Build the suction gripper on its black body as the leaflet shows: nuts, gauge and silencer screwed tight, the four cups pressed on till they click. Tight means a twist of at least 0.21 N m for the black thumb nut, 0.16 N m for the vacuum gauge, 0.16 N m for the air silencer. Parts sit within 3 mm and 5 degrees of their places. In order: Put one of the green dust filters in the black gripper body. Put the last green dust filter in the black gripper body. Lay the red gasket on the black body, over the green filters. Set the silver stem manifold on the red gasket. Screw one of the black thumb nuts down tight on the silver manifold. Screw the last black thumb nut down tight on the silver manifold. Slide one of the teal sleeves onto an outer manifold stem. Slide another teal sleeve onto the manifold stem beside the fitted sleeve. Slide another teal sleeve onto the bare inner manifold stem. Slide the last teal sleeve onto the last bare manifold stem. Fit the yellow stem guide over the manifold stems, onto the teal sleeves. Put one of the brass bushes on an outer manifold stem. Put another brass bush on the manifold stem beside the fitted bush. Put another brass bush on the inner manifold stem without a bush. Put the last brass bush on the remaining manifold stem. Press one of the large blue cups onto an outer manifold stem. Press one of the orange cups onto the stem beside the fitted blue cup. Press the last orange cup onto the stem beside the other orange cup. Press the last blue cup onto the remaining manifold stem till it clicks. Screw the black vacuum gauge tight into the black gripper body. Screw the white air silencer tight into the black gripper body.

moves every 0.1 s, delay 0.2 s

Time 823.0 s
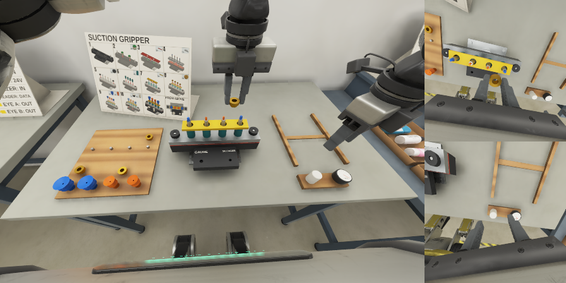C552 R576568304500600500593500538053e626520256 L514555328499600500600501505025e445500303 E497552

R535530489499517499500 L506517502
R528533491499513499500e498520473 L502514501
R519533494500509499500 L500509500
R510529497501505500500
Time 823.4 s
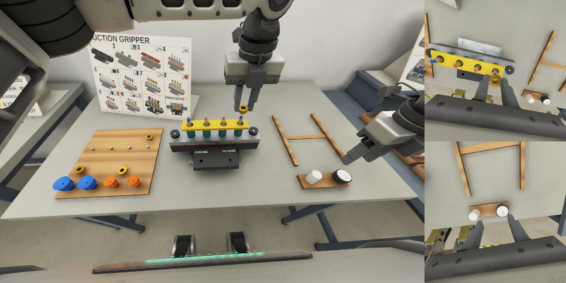C552 R593582298500600499600500510053e628534236 L519562329500600500600500505025e451505304 E497552

R504523498
R502517499
R501510500
R500504500 L500500500
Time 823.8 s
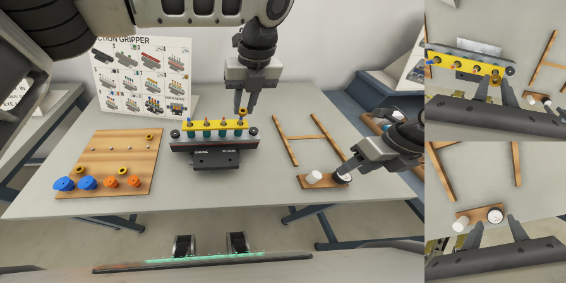C552 R596592297500600500600500505053e627536232 L519563329500600500600500505025e451505304 E497552

hold
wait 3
L500501500
L499503500
L499506500
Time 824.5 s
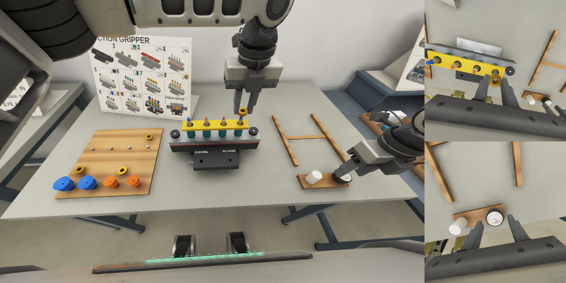C552 R596593297500600500600500505053e627536232 L519563329500600500600500505025e451505304 E497552

L500509500
L500510500
L500509500
L500505500
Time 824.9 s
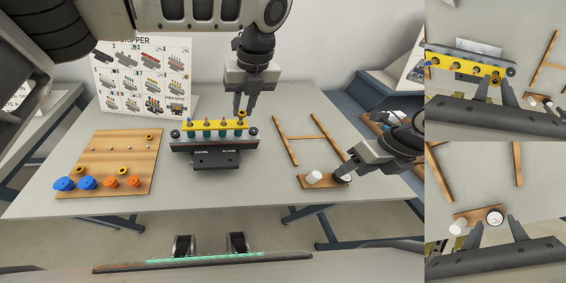C552 R596593297500600500600500505053e627536232 L519565329500600500600500505025e451507305 E497552

L500502500e500497499
hold
hold
L501502499
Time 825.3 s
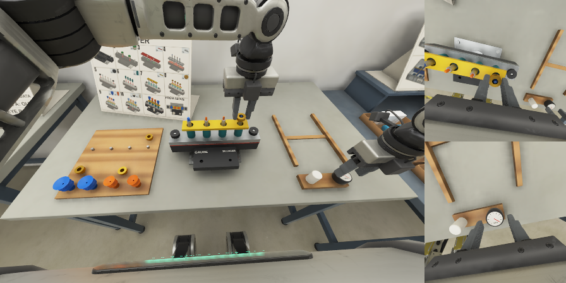C552 R596593297500600500600500505053e627536232 L519568329500600500600500505025e451507305 E497552

L502503499
L501503499
hold
L501505499
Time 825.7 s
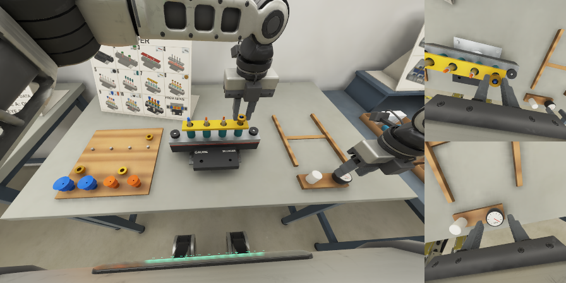C552 R596593297500600500600500505053e627536232 L519569329499600500600501505025e452507305 E497552

L501508500
L501509500
L501508500
L501505499
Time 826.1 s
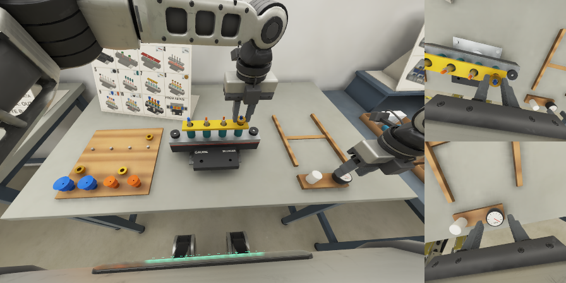C552 R596593297500600500600500505053e628536232 L519571328499600500600501505025e452509305 E497552

hold
hold
L501500500500500499512
hold
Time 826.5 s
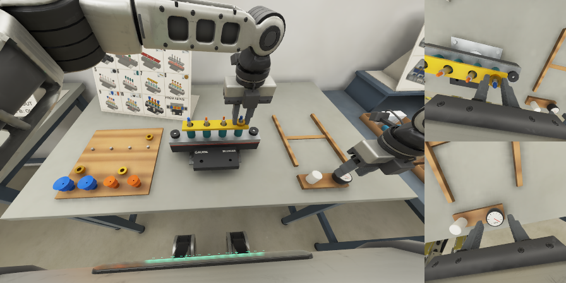C552 R596593297500600500600500505053e628536232 L519573328499600500600501505025e452510305 E497552

L500500500
hold
L499498500
L499489500
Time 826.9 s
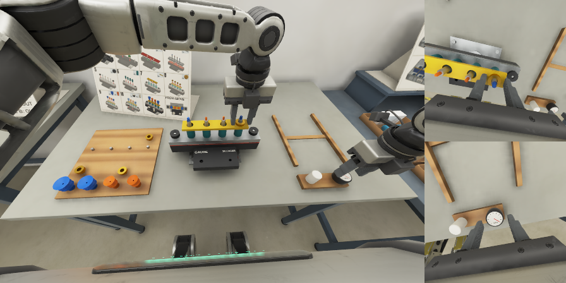C552 R596593297500600500600500505053e627536232 L519573328500600500600500505037e451510305 E497552

L499480500
L495475501
L488476502
L479480503
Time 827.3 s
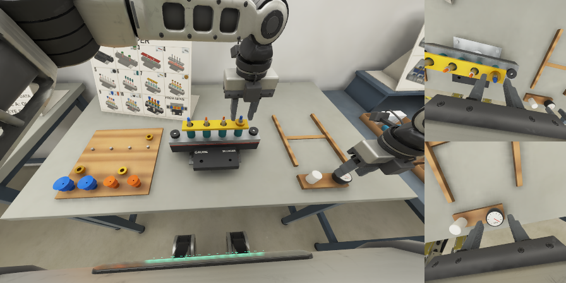C552 R596593297500600500600500505053e627536232 L518566328500600500600500505037e450506305 E497552

L471486503e474488497
L461492505
L453498506
L448505507
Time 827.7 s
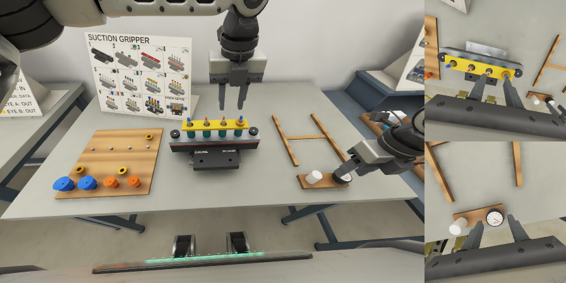C552 R596593297499600500600500505053e627536232 L506559330500600501600500505037e438502304 E497552

L448510507
L449513507e459505490
L450516506
L450519506
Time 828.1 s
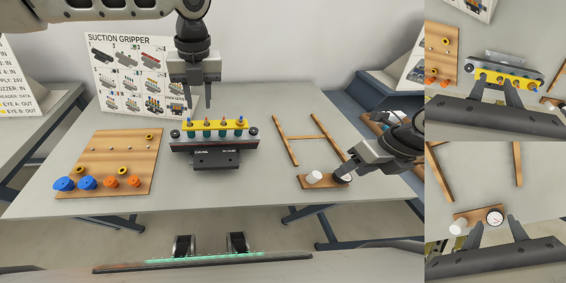C552 R596593297499600500600500505053e627536232 L484563333501600500600499505037e419504300 E497552

L451522506500499501503
L452523506
L454525506
L455528506e475513485
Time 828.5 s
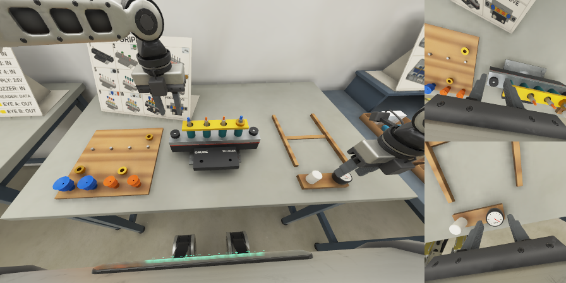C552 R596593297499600500600500505053e627536232 L462572335500600501600500505040e403510294 E497552

L458531506e478514486
L463532505e482515488
L469534504e487515491
L480530503
